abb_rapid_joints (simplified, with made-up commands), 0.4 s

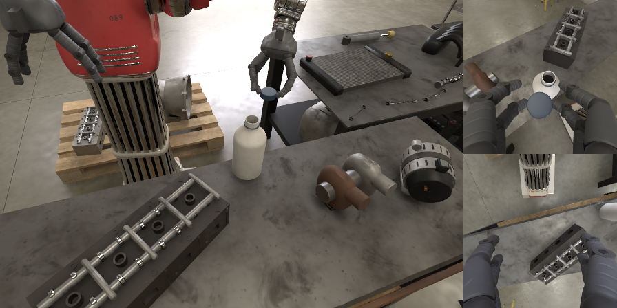R joints 139 4 -121 78 -38 82 147, 471 22 1296, 0 0 -100, 0 100 0, 126, tips 18 -74 147, 18 74 147, -18 74 147, -18 -74 147. L joints 68 113 -64 122 -69 50 -107, 398 483 1186, 60 -27 -75, -41 -91 0, 59, tips 18 38 147, 18 -38 147, -18 -27 147, -18 27 147. Torso joints 536. Camera 998 300 1595, -67 10 -73, 11 99 3
T_ROB_R: MoveAbsJ [138.8,3.8,-120.8,78.3,-37.6,81.6,146.6], v10, fine, tool0;
T_ROB_R: g_MoveTo 126.1;
T_ROB_R: Set_thumb [18.4,-73.8,146.7];
T_ROB_R: Set_index [18.4,73.6,146.7];
T_ROB_R: Set_middle [-18.4,73.6,146.7];
T_ROB_R: Set_ring [-18.4,-73.6,146.7];
T_ROB_L: MoveAbsJ [68.2,112.6,-63.7,121.6,-68.6,49.6,-107.3], v10, fine, tool0;
T_ROB_L: g_MoveTo 59.4;
T_ROB_L: Set_thumb [18.4,37.8,146.9];
T_ROB_L: Set_index [18.4,-37.6,146.8];
T_ROB_L: Set_middle [-18.4,-26.5,147.2];
T_ROB_L: Set_ring [-18.4,27.0,146.9];
Set_torso [536.2];

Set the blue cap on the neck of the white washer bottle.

T_ROB_R: MoveAbsJ [138.9,3.9,-120.8,78.4,-37.5,81.6,146.6], v10, fine, tool0;
T_ROB_L: MoveAbsJ [68.3,110.8,-61.9,122.5,-67.8,51.4,-107.5], v60, fine, tool0;
T_ROB_L: g_MoveTo 60.0;
T_ROB_L: Set_thumb [18.4,37.7,146.9];
T_ROB_L: Set_index [18.4,-37.9,146.9];
T_ROB_L: Set_middle [-18.4,-8.9,142.0];
T_ROB_L: Set_ring [-18.4,9.8,141.9];
